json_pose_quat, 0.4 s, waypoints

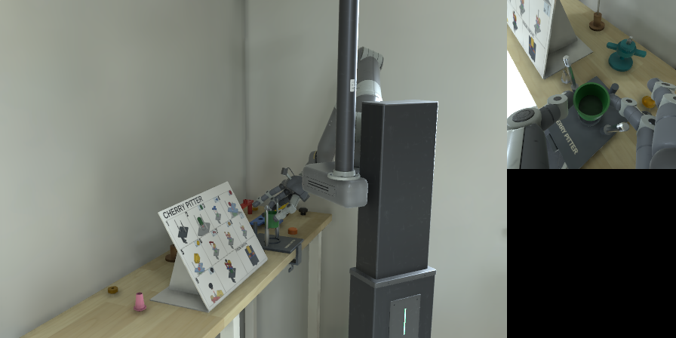R 409 137 115, -2 76 -65, 100 2 -1, 48, tips 0 -37 176, 30 94 176, 0 34 178, -30 95 176. Base. Camera -1246 993 654, 89 -42 -19, -43 -90 0
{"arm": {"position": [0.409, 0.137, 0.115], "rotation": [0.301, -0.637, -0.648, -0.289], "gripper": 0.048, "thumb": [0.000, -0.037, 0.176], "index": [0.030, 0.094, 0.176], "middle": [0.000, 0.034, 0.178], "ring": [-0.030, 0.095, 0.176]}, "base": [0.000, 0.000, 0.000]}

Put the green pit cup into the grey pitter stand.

{"arm": {"position": [0.408, 0.137, 0.104], "rotation": [0.299, -0.638, -0.648, -0.288], "gripper": 0.034, "thumb": [0.000, -0.026, 0.173], "index": [0.030, 0.094, 0.177], "middle": [0.000, 0.016, 0.174]}, "base": [0.000, 0.000, 0.001]}
